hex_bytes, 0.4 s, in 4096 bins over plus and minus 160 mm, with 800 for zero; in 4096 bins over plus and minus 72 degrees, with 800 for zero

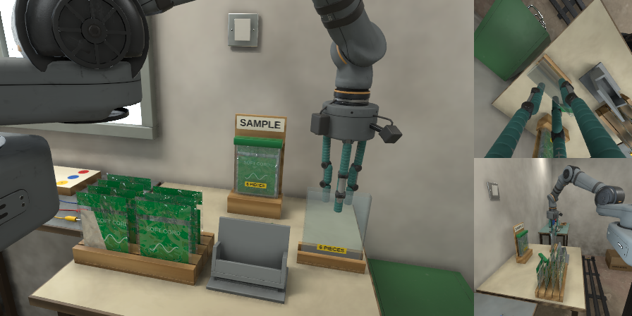R 215 283 588, 0 100 0, -23 0 -97, 36. Camera 1233, 1 32 95, 100 -2 0

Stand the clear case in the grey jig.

800806639800800800CA3
